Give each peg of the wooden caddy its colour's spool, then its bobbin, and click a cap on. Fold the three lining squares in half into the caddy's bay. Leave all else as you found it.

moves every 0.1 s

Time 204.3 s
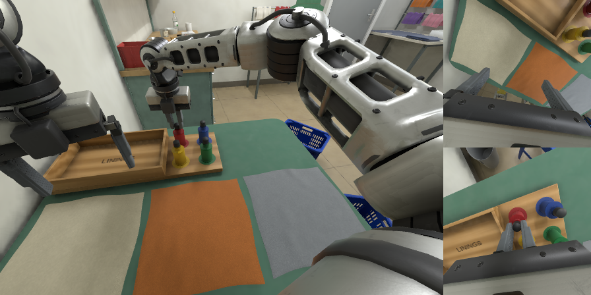C542 R463578364500599513600499506017e529514329 L446555294500600500588500547110e419469235 E472542

R500498500500500500515
R500498500500500501513
hold
hold
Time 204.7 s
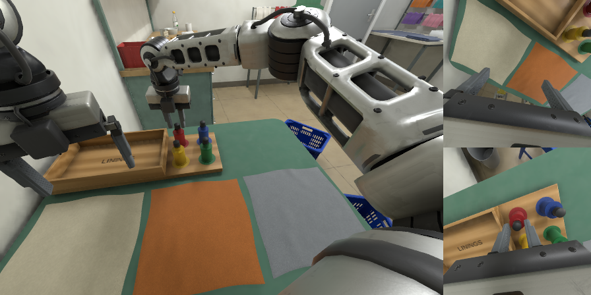C542 R463577364499599513600500506030e530513329 L446555294500600500588500547110e419469235 E472542

hold
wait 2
R500498500 L500501500
R500495500e499493499 Le500495503
R500492500e499489500 Le500492505
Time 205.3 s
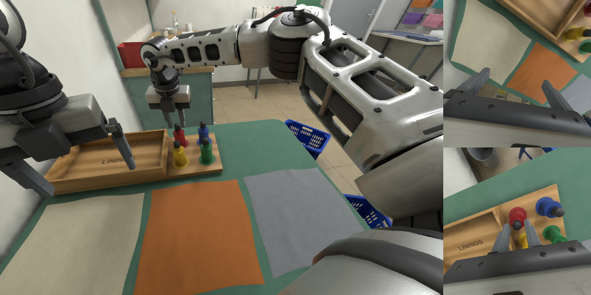C542 R463578364499599513600500506030e530514329 L446557294500600500588500547110e419470235 E472542

R500490500e499488500 Le500490506
R500488500e499488500 Le501490506
R500485500e499485500 Le501489507
R500483499e499483500 Le500488508
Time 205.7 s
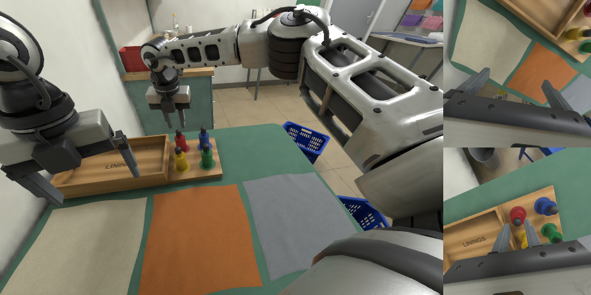C542 R463578364499599513600500506030e530514329 L446563294500600500588500547110e420471238 E472542

R500482499e500482500 Le501486510
R500480500e499481500 Le502485511
R500480500e499480500 L500501500e502485511
R500479500e499479500 Le501486511
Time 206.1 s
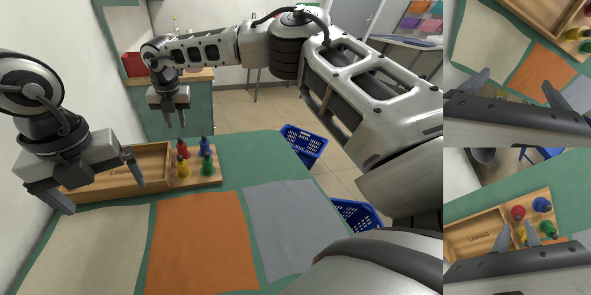C542 R463578364499599513600500506030e530514329 L446571294500600500588500547110e420474242 E472542

R500478500e499479500 Le502486511
R500478500e499479500 Le502486511
R500479500e499480500 Le502487512
R500479500e499480500 Le503487512
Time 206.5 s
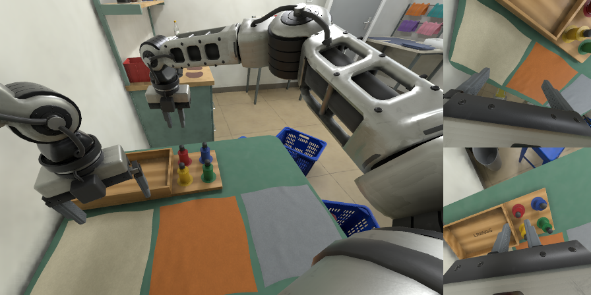C542 R463577364499599513600500506030e530513329 L446579294500600500588500547110e421476247 E472542

R500481500e499480500 Le504487512
R500482500e499481500 L500499500e504487512
R500484500e499482500 Le504488511
R501486500e500485500 Le503491509
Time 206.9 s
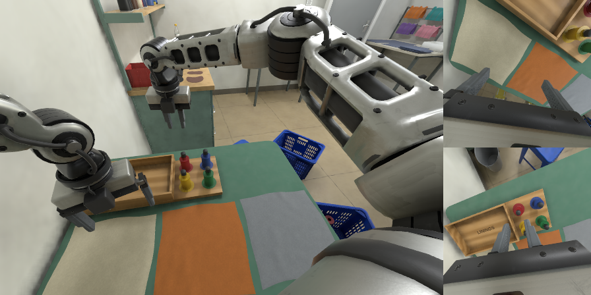C542 R463578364499599513600500506030e530514329 L446589294500600500588500547110e423480252 E472542

R500488500e500488500 Le502493507
R500490500e499491500 Le502494506
R500493500e499492500 L500499500
R500495500e499495500
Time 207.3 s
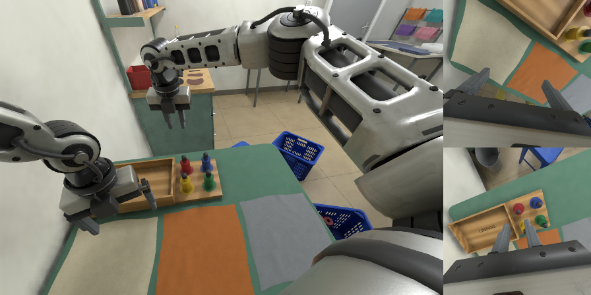C542 R463578364499599513600500506030e530513329 L446593294500600500588500547110e423481255 E472542

Re500498500
hold
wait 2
L501501499
L504503497499500500500e497504502
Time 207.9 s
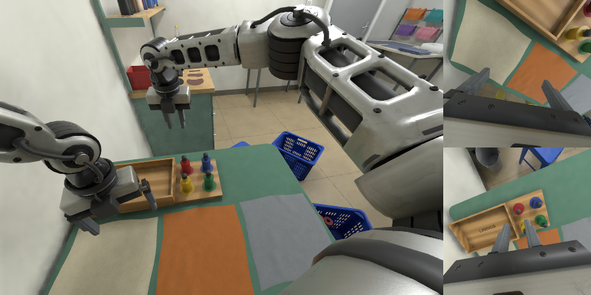C542 R463578364499599513600500506030e530513329 L446593294500600500588500547110e424481255 E472542

L508506495497501499500e494509505
L511509492495501499500e492513507
L514512490495501499500e491516509
L517514488494502498500e490520511
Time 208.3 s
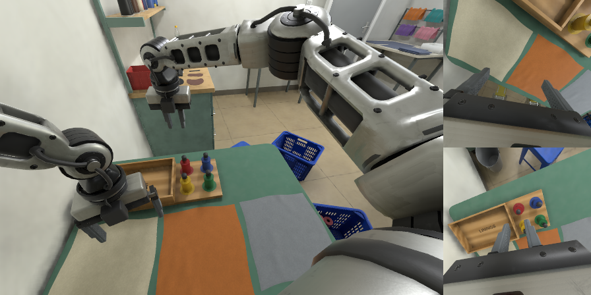C542 R463578364499599513600500506030e530513329 L451596291501600494589502546110e421486258 E472542

L520515487494502498500e489524512
L522515487494501498500e487529513
L524515487495500498500e486532512
L524515488496499499500e487537512
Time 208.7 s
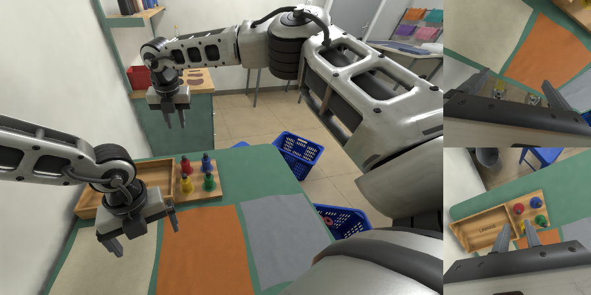C542 R463578364499599513600500506030e530513329 L460603286504599486590503544110e416498264 E472542

L525514489497498499500e488542511
L525513493498496498500e486546508
L524512496500494498500e487548505
R500500500 L522511499501492499500e490549503
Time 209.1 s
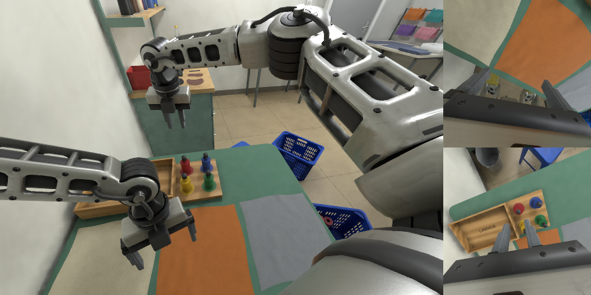C542 R463578364499599513600500506030e530513329 L471609282507598483587503549110e410518267 E472542

L520509502502489499500e490550500
L517509506503486499500e493551496
L513509508504483499500e495553492
L508508510504480500500e495551488
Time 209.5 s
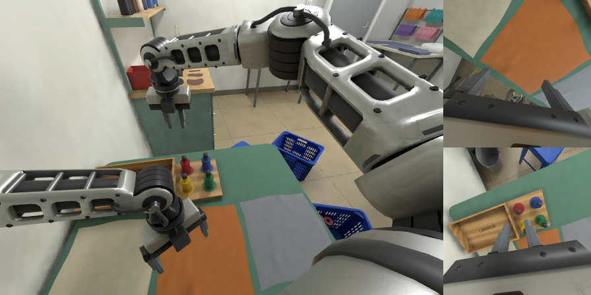C542 R463578364499599513600500506030e530513329 L478613284511599488575500566110e407540266 E472542

L503508511504477500500e497548485
L499510511504475501500e498545482
L494511510503474502500e501543480
L489511509502474502500e502540479
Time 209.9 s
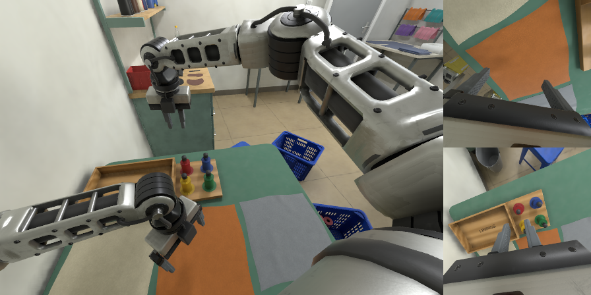C542 R463578364499599513600500506030e530513329 L478617289512599498547497588110e406560259 E472542

L486512507501474503500e503536479
L484513504500475504500e504531479
L482512501499477504500e504527479
L482512498499479504500e503523480
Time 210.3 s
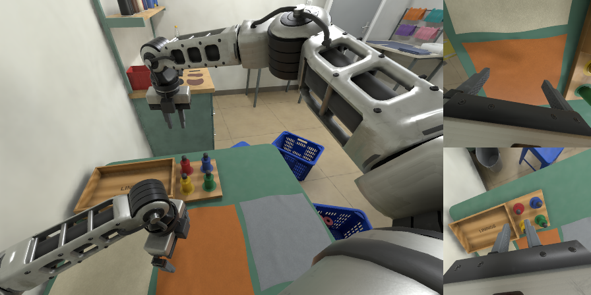C542 R463578364499599513600500506030e530513329 L471622291507600501511498599110e408574249 E472542

L484511497499481504500e503519483
L486509497499484504500e503515486
L488508497499488503500e503511488
L491506497499491502500e502508491
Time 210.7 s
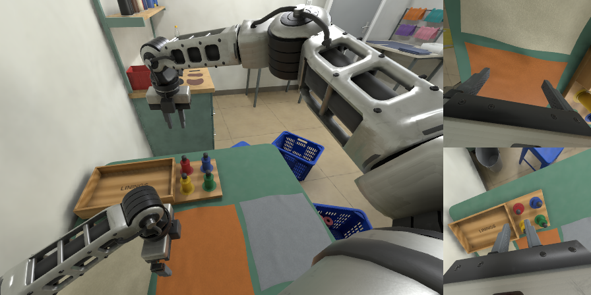C542 R463578364499599513600500506030e530513329 L465626290502600500488500599110e409580243 E472542

L495503498500495502500e502505495
hold
L500500500500500500500
hold
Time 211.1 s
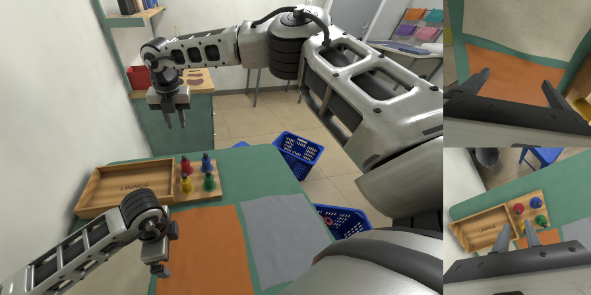C542 R463578364499599513600500506030e530513329 L463627289500600500482500598110e410582241 E472542

hold
R503502497500498500500
R508504493500495500504 L500501500500500500495
R514506488501490501500
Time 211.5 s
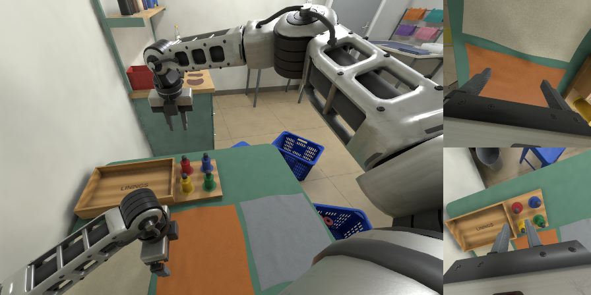C542 R466579362498599513599500512034e532513329 L463627289500600500482500598105e410582241 E472542

R518508484501486502500 L500502500500500500495
R522511480501484502500 L501503500
R524512478502483502500 L500503500500501500496
R524512477502483502500 L500502500
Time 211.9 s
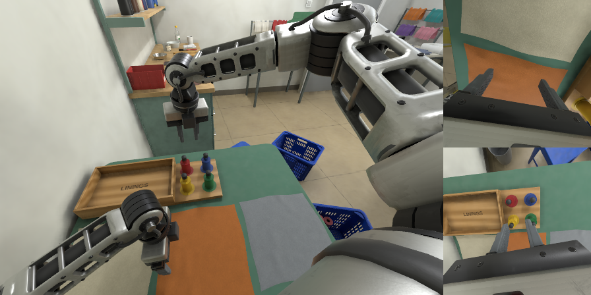C542 R474583354492599515595503532034e547512331 L463628289500600500482500598096e410582241 E472542

R524512477501482502500 L500502500500500500495
R524512478501482501505 L500503500
R524513478501483501503 L500503500500500500495
R524513477501483502500 L500503500
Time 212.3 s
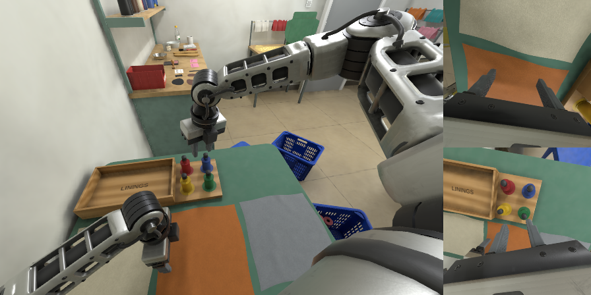C542 R485589343485598514581504559037e561514330 L463630289500600500482500598086e410582241 E472542

R524513476501482502500 L500502500500500500496
R523512477501482502500 L500502501
R522513477501482502500e526506492 L500503501500500500495
R518515477502482502500 L500503500
